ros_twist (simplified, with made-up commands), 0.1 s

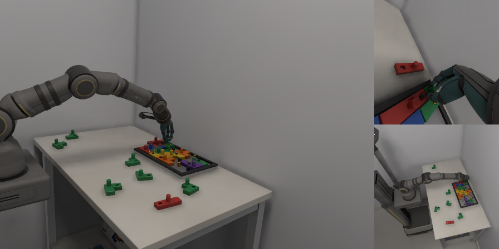R 694 20 43, 7 0 -100, 90 43 7, 16, tips 12 25 105, 20 54 106, 5 55 105. Base. Camera -58 -972 435, 64 73 -25, 76 -64 7

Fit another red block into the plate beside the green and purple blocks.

twist: {linear: {x: 0.001, y: 0.002, z: 0.073}, angular: {x: 0.00, y: 0.00, z: 0.00}}
gripper: {position: 0.021}
thumb: {thumb_x: 0.004, thumb_y: -0.018, thumb_z: 0.000}
index: {index_x: 0.000, index_y: 0.013, index_z: 0.000}
middle: {middle_x: 0.000, middle_y: 0.013, middle_z: 0.000}
cmd_vel: {linear: {x: 0.000, y: 0.000}, angular: {z: 0.00}}
